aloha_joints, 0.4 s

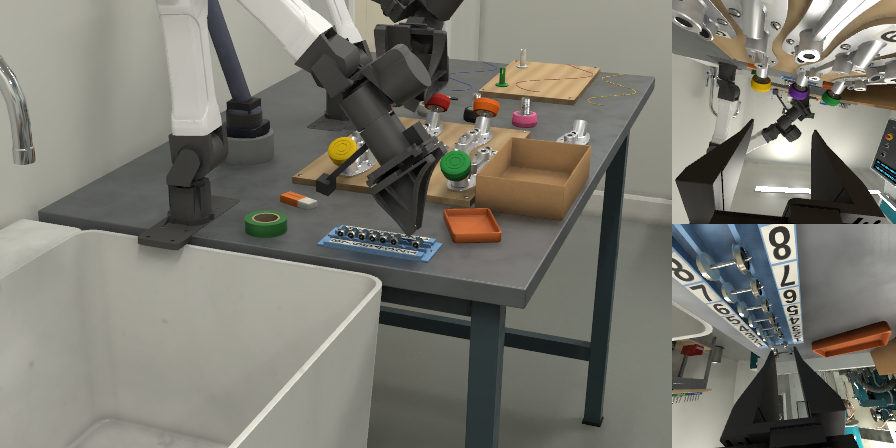R joints 5 -4 135 11 97 3, 402 -287 35, 63 -6 -78, 2 100 -6, 25. L joints 18 -27 153 0 27 -33, 259 90 112, 8 -96 -27, 100 9 0, 75. Camera 862 -1666 604, -36 86 -36, 92 38 0
[0.306, -0.464, 2.665, 0.007, 0.478, -0.581, 1.00, 0.089, -0.075, 2.360, 0.184, 1.687, 0.051, 0.33]

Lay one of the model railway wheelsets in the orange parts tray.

[0.306, -0.464, 2.665, 0.007, 0.478, -0.581, 1.00, 0.221, 0.011, 2.208, 0.231, 1.745, 0.156, 0.31]
